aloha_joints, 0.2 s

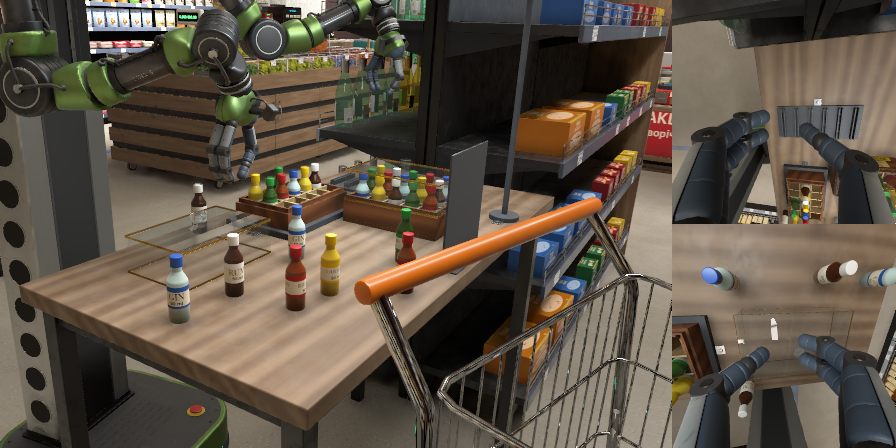R joints -12 -1 113 30 -99 116, 440 -109 1012, -2 -15 -99, -10 -98 15, 32, tips 0 -25 145, 12 24 147, -12 24 147. L joints 48 30 84 29 -101 121, 483 618 1101, -15 5 -99, 93 -34 -16, 32, tips 0 26 145, 12 -24 147, -12 -24 147. Torso joints 788. Base. Camera 1004 -1033 1283, -35 88 -32, 93 37 3
[0.837, 0.531, 1.469, 0.508, -1.756, 2.111, 0.26, 0.000, 0.026, 0.145, 0.012, -0.024, 0.147, -0.012, -0.024, 0.147, -0.207, -0.023, 1.968, 0.525, -1.734, 2.026, 0.25, 0.000, -0.025, 0.145, 0.012, 0.024, 0.147, -0.012, 0.024, 0.147, 0.788, 0.000, 0.000, 0.000]

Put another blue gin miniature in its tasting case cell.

[0.836, 0.531, 1.469, 0.507, -1.755, 2.111, 0.26, 0.000, 0.026, 0.145, 0.012, -0.025, 0.147, -0.012, -0.024, 0.147, -0.030, -0.021, 1.947, 0.527, -1.757, 1.945, 0.25, 0.000, -0.025, 0.145, 0.012, 0.024, 0.147, -0.012, 0.024, 0.147, 0.788, 0.000, 0.000, 0.000]
